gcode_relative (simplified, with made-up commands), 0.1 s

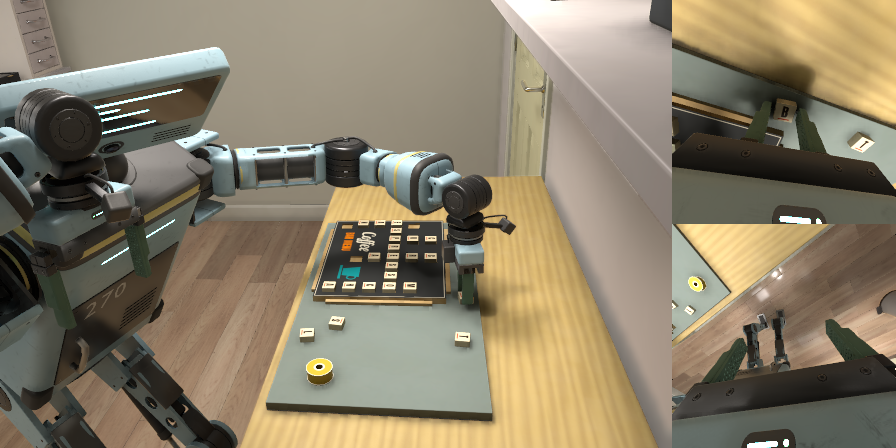R 367 -227 1136, 0 0 -100, 0 -100 0, 110. L 633 375 837, 1 -1 -100, 47 -88 2, 36. Base. Camera 929 -628 1505, -45 78 -44, 88 47 -7

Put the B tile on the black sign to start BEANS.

T2 G91 G1 X0.1 Y0.1 Z-0.3 A0.0 B0.0 C0.0 S0.0
